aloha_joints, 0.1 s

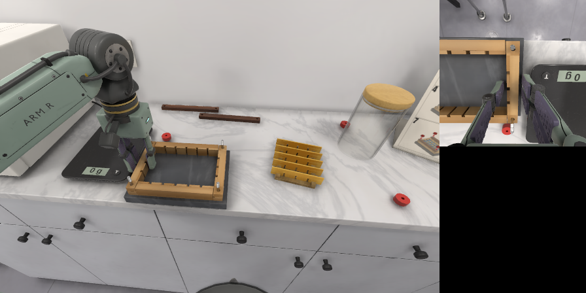R joints -98 105 68 114 -113 -103 -26, 546 247 52, 0 0 -100, -7 100 0, 34. Torso joints 577. Base. Head 9 43. Camera 238 12 412, 73 11 -68, 15 -99 0
[-1.709, 1.840, 1.187, 1.987, -1.981, -1.799, -0.450, 0.28, 0.577, 0.000, 0.000, 0.000, 0.149, 0.746]

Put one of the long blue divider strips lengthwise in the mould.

[-1.707, 1.846, 1.176, 1.978, -1.989, -1.808, -0.448, 0.28, 0.577, 0.000, 0.000, 0.000, 0.149, 0.746]
